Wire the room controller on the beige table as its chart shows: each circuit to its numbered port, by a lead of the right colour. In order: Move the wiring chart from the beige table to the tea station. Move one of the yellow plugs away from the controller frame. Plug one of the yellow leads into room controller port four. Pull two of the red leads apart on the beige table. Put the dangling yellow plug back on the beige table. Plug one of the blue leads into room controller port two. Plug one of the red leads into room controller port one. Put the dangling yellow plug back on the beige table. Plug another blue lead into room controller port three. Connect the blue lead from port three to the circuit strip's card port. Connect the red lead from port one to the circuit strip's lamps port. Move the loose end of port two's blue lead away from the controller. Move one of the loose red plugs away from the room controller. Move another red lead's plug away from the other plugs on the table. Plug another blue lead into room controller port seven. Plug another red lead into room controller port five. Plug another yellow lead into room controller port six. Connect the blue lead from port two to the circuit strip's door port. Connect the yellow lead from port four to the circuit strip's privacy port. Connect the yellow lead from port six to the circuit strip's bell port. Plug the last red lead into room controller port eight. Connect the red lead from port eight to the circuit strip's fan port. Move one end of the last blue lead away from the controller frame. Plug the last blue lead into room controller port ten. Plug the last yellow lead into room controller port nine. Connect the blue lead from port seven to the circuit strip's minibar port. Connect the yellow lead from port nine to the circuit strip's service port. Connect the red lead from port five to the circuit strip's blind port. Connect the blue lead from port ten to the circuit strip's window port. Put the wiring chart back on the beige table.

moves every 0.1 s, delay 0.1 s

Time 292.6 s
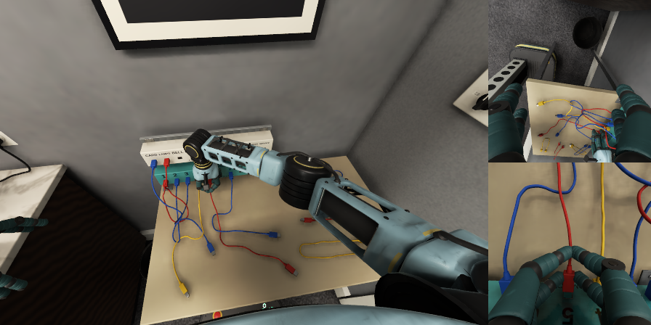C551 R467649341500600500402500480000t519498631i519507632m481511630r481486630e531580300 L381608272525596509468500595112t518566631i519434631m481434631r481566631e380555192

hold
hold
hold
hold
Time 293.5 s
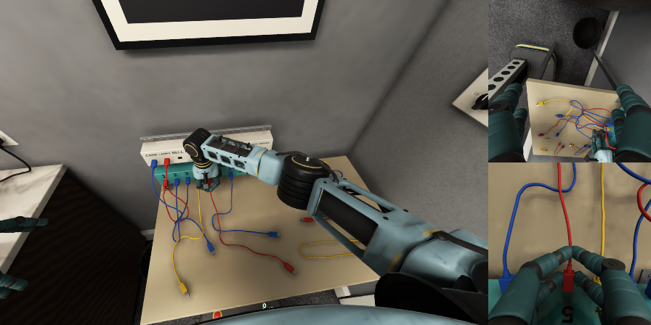C551 R467649343500600499402500480000t519498631i519507632m481511630r481486630e529579300 L381608273525596509468500595112t518566631i519434631m481434631r481566631e380555193

R500500512
hold
R501501507
R502501500
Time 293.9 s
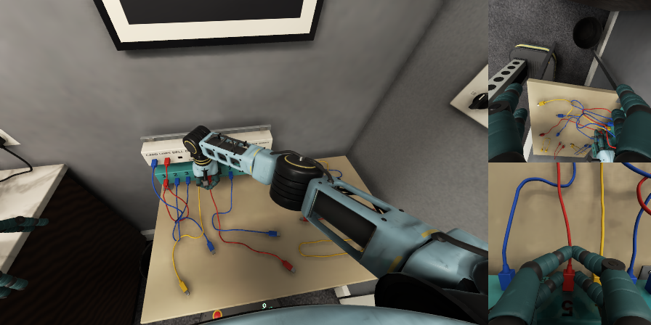C551 R467649345500600499402500481000t519498631i519507632m481511630r481486630e526578300 L381608273525596509468499595112t518566631i519434631m481434631r481566631e380556193

hold
hold
R502501500
hold
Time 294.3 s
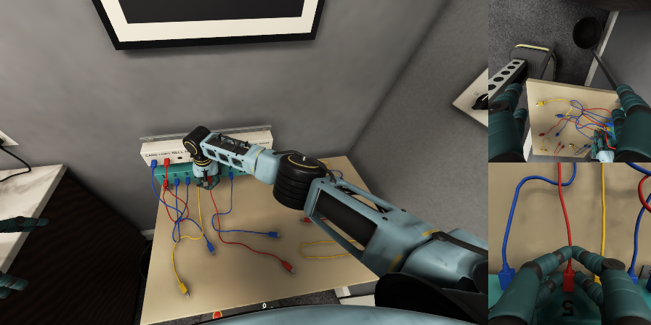C551 R467649344500600500402500481000t519498631i519507632m481511630r481486630e528579300 L381608273525596509468500595112t518566631i519434631m481434631r481566631e380555192

hold
R501500500
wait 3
Rt500527481i500460468
Rt500520486i500467476m500470481r500530482
Rt500501496i500489491m500488494r500513494
Rt500484500i500510498m500506500r500496500
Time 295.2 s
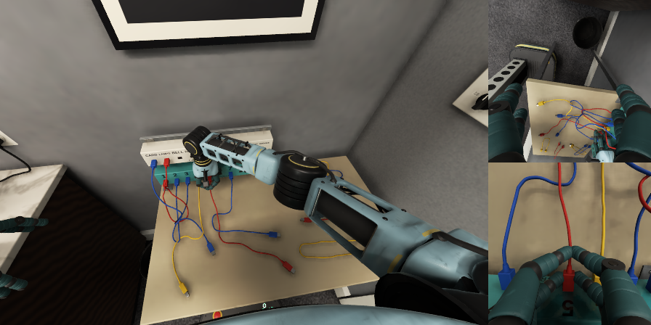C551 R467649344500600500402500481000t519496630i519507631m481512630r481486630e528579300 L381608272525596509468500595112t518566631i519434631m481434631r481566631e380555192

Rt500481501i500515500m500510501r500493501
Rt500483501m500511501r500492501
Rt500493500m500507501
Rt500499500m500503500r500498500
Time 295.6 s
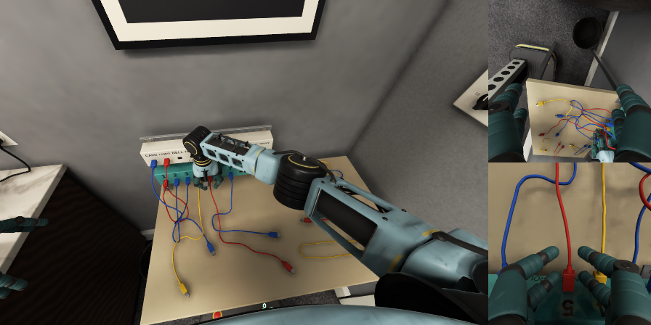C551 R467649344500600500402500481027t519478631i519520631m481520631r481478631e528579299 L381608272525596509468500595112t518566631i519434631m481434631r481566631e380555192

hold
hold
R502498498m500502501
R502495495
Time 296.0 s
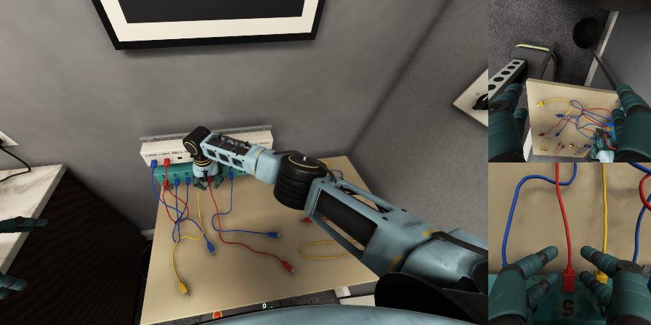C551 R467649344500600500402500481027t519478631i519521631m481521631r481478631e528579299 L381608272525596509468500595112t518566631i519434631m481434631r481566631e380555192

R503491490
R506484479
R510479467500501500500m500499500
R522480462499506500500m500499500
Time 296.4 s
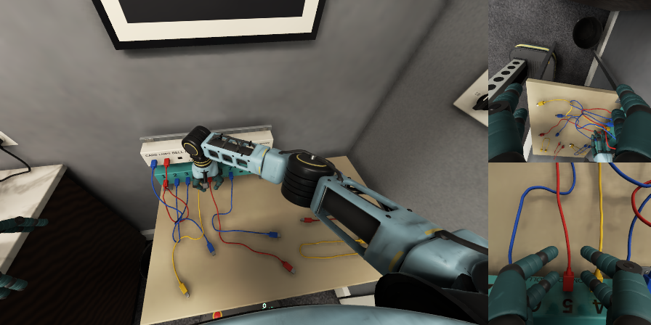C551 R468644338500600501402500481027t519478631i519521631m481522631r481478631e536581302 L381608272525596509468500595112t518566631i519434631m481434631r481566631e380555192

R536487464499512500500
R550494471499518500500
R559500476499522500500
R564503479498524500500
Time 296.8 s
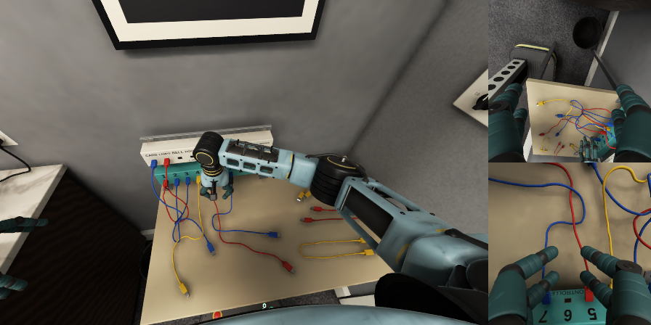C551 R482641327499600501400499499027t519478631i519521631m481522631r481478631e556586303 L381608272525596509468500595112t518566631i519434631m481434631r481566631e380555192

R565504479498525499500e563508489
R565504480498526499500e562504485
R565504480499526499500
R566504481499526499500
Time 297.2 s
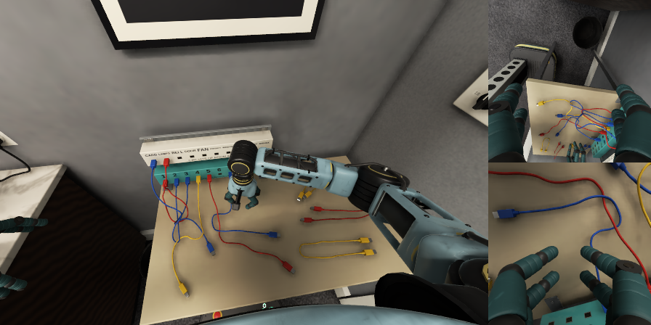C551 R504642320499600501404499528027t519478631i519521631m481522631r481478631e578588298 L381608272525596509468500595112t518566631i519434631m481434631r481566631e380555192

R566504481499525499500
R566504482499525499500
R565504482499525499500
R566505483499525499500
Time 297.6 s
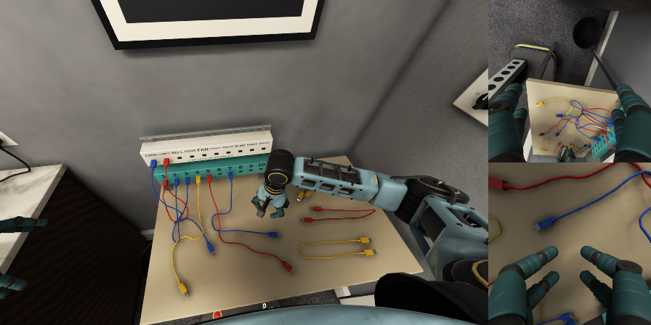C551 R526644314499600501417499555027t519478631i519521631m481522631r481478631e598586287 L381608272525596509468500595112t518566631i519434631m481434631r481566631e380555192

R566505483499526500500
R566504483499525500500
R565504482499525500500
R565503483500525499500
